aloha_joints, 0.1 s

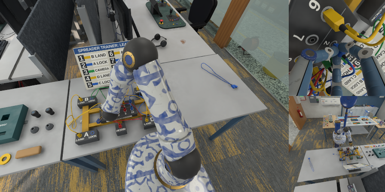R joints -14 42 29 131 -132 44 148, 477 248 876, 65 12 -75, 74 13 66, 4, tips 0 -5 143, 12 5 146, -11 6 146. Torso joints 571. Base. Camera 9 134 1585, 57 -13 -81, -23 -97 0
[-0.244, 0.740, 0.512, 2.280, -2.297, 0.774, 2.581, 0.03, 0.000, -0.005, 0.143, 0.012, 0.005, 0.146, -0.011, 0.006, 0.146, 0.571, 0.000, 0.000, 0.000]

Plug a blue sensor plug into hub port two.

[-0.240, 0.764, 0.508, 2.269, -2.313, 0.777, 2.588, 0.06, 0.000, 0.007, 0.136, -0.013, -0.008, 0.130, 0.012, -0.007, 0.131, 0.570, 0.000, 0.000, 0.000]
